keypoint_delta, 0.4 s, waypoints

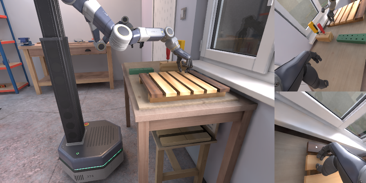R 280 229 872, 1 100 0, 95 -1 -32, 16, tips 13 31 124, 24 62 125, 6 62 125, -10 40 66, -22 39 59. L -8 126 1331, 0 100 -1, -89 0 45, 68, tips 15 -5 125, 24 -88 125, 6 -88 125, -10 -41 66, -21 -39 59. Base. Camera 1065, -1 39 92, 100 2 0

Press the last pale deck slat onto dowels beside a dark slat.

R499516498504499498495500500t503500501i500501500m500501500r500500500l501501500 L502500500503500498495501502t500501500i500500500m500500500r500500500l500500500 B500500500
